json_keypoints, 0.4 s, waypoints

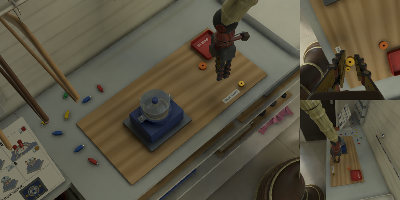R 513 105 137, 0 0 -100, 89 -46 -1, 21. Camera -20 1000 1563, 39 -38 -84, -76 -64 -7
{"arm": {"points": [513.7, 104.9, 257.3, 494.8, 114.8, 137.4, 531.5, 95.7, 137.2]}}

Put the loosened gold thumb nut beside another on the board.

{"arm": {"points": [476.8, 3.4, 200.8, 462.1, 10.6, 80.9, 490.4, -4.2, 80.8]}}
